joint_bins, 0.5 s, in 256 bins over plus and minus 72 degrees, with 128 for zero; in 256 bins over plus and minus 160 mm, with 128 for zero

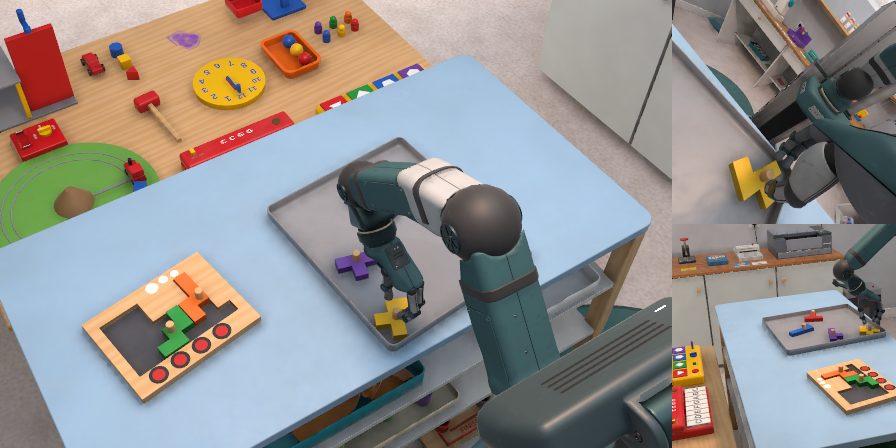R joints 17 29 102 86 169, 416 -100 62, 3 8 -100, -99 15 -1, 28, tips 15 25 124, 24 69 125, 7 68 125. Torso joints 490. Base. Camera -84 586 1277, 44 -47 -77, -73 -69 0

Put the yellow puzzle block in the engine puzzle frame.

129 128 128 128 127 76 128 128 128 128 128 128 128 128 128 128 128 128 128
